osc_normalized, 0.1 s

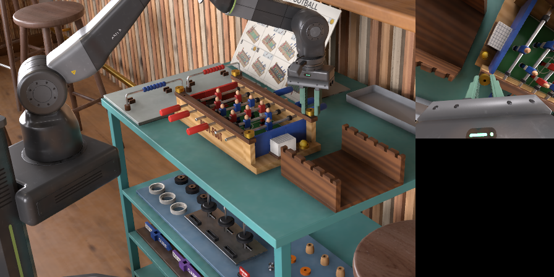R 549 -460 113, 1 0 -100, -21 98 -1, 24. Base. Camera -849 -1341 897, 66 59 -46, 64 -77 -7

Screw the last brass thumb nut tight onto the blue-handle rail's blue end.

[0.000, 0.000, 0.000, -0.002, 0.002, -0.326, 1.00, 0.000, 0.000, 0.000]
